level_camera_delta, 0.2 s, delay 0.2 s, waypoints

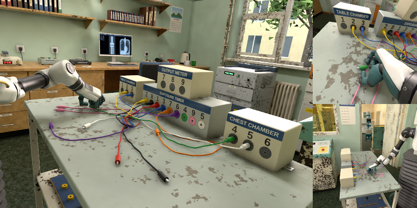R -270 298 933, -13 90 42, 95 -1 31, 16, tips 17 25 106, 17 69 107, 7 43 74, -10 40 66, -21 39 59. Base. Camera 1109, 2 27 96, 100 -8 0

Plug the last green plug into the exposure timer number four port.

R499512504500500500501t500500500i500500500m500500499r500500500l500500500 B500500500
